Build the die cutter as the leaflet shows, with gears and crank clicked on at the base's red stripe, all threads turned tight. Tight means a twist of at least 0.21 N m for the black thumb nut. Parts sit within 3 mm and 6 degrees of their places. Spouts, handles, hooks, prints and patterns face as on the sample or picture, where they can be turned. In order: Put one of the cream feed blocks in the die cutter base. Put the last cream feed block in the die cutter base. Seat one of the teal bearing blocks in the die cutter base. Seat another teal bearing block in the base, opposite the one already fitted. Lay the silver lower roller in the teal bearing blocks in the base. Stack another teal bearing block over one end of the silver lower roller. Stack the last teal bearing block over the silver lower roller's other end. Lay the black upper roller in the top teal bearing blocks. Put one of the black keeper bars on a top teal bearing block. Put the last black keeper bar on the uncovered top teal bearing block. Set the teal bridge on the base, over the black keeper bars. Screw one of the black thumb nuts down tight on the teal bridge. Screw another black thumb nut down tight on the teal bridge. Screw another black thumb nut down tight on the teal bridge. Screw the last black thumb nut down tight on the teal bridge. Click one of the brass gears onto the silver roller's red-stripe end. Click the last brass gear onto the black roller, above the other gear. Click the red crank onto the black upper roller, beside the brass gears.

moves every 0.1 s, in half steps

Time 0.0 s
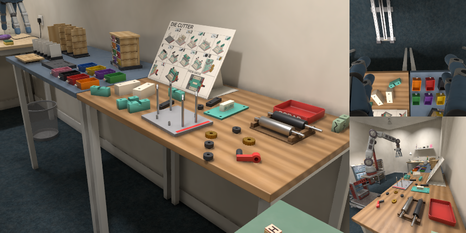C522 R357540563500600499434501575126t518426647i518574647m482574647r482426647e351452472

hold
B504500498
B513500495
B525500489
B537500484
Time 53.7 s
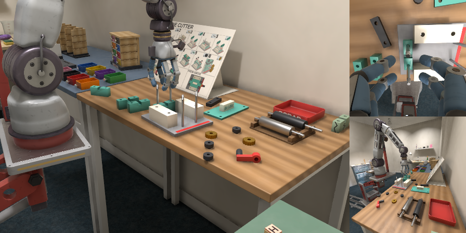C522 R491581532501600499560499420041t519472647i518528646m482529647r482471647e438452491

R480430511
R457470526500504500500
R433514538500508500500
R422538544500510502500
R422544542502510502500
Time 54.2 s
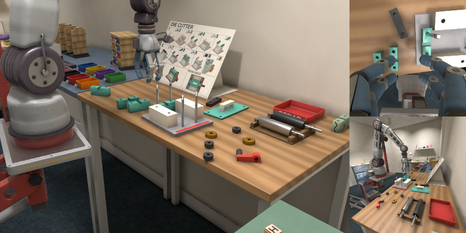C522 R476579540500600499555499417041t519472647i518528646m482528647r482471647e429450490

R433550538502508502500
R449550530502506500500
R473544516502504500500
R491534505
R500520500
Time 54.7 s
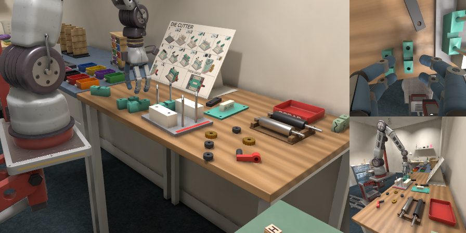C522 R466591545500600500552500415041t519472647i518528646m482528647r482471647e431452499

hold
R500500500
hold
R500502500t500502500i500499500m500498500r500502500
R500512500i500497500m500496499r500504499
R500524498t500510497i500486497m500485496r500515496
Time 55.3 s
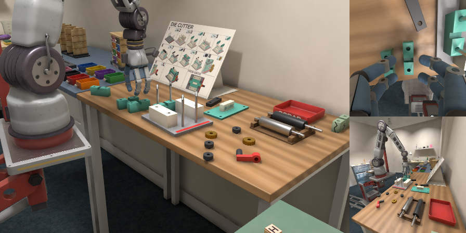C522 R466593545500600500552500415037t519474647i518527646m482526646r482474646e432453500

R501538496t500501500i500498500m500499500r500502500
R502548498500498500500i500501501m500502501
R502548500
R500542498
R500530498
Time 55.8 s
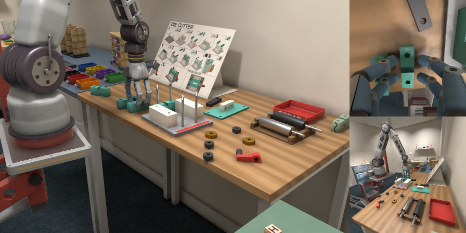C522 R467604545500600500553500415034t519474647i518525647m482525647r482475647e438458508

R500520500
R500510500
hold
R500504500498500500500
hold
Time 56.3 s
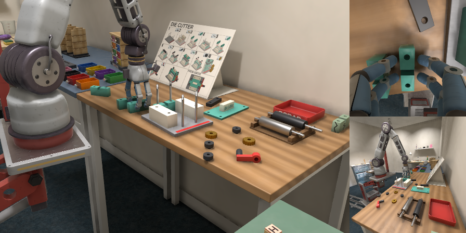C522 R467605545499600500553501415035t519474647i518525647m482525647r482475646e440459509

hold
Rt500502500i500498500m500498500r500501500
Rt500505500i500495500m500495500r500504500
Ri500495500
Rt500505500i500495500m500495500r500504500
Rt500505500i500495500m500495500r500504500
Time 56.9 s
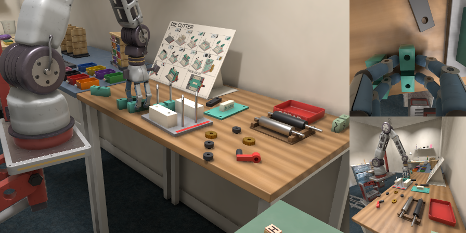C522 R467606545499600500553500415023t519480647i518520647m482520647r482480646e440459509

Rt500505500i500495500m500495500r500504500
Rt500499500i500499500m500495500r500504500
Rt500506498i500490497m500491497r500508498
Rt500520491i500471486m500473487r500526488
Rt500532483i500457473m500459473r500541474
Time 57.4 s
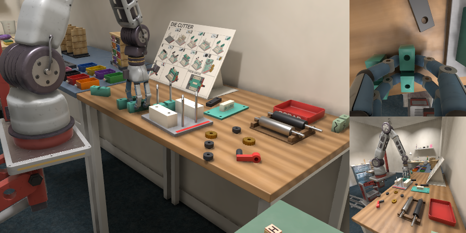C522 R467606545500600500553500415018t519483646i518517646m482516646r482482646e440459510

R500498500t500535479i500454468m500455468r500545469
R500484500m500456469r500544470
R500466500t500533480r500544471
R500448498
R502436498t499532481
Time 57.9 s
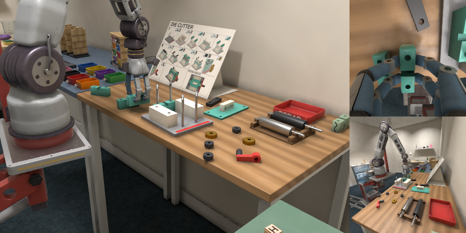C522 R467598544500600500553500415017t519484645i518517646m482516646r482483645e436456505

R505430497
R507432493
R512434488
R514434486
R519438483
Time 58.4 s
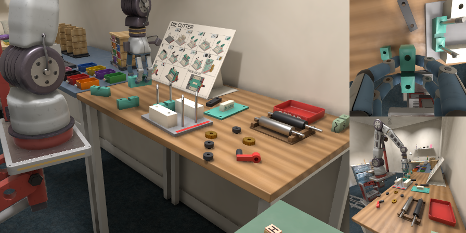C522 R470579542500600500553500415017t518484646i518517646m482516646r482483645e427450492

R526442476
R536444467
R547448459500496500500
R561460445500494500500
R575470433500494500500
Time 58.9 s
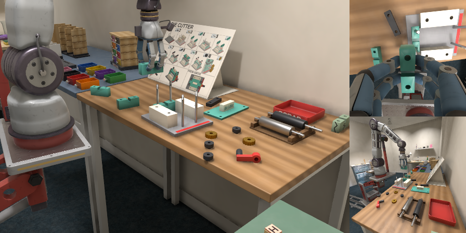C522 R482566530499600500555501417017t518484646i518517646m482516646r482483645e423447482

R581484426498494500500
R583496424498494500500
R583502424
R583504426498496498500
R576512431498494498500
